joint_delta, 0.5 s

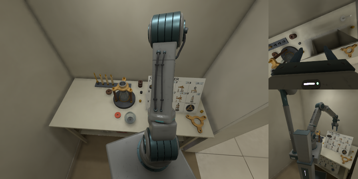R joints 16 34 -22 96 16 49 -5, 525 -291 296, 5 -4 -100, -63 -78 0, 74. Torso joints 597. Base. Head -19 52. Camera -5 125 861, 58 -21 -79, -33 -94 0

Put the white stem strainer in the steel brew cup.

R592603461384554516589500 B500500500
